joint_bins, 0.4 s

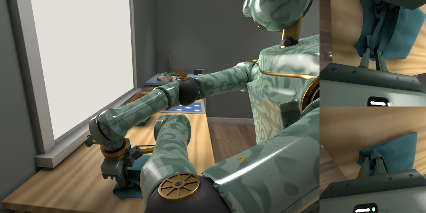R joints 99 -22 -99 35 122 -121 -80, 576 55 41, 0 -34 -94, -2 -94 34, 18. L joints 93 38 -93 125 86 -78 113, 455 56 41, 17 -35 -92, -1 -94 35, 18. Torso joints 177. Base. Camera 381 571 419, 15 -95 -27, -99 -15 -1

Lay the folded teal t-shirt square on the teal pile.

129 130 134 132 125 137 125 61 135 128 124 129 136 117 132 61 128 128 128 128
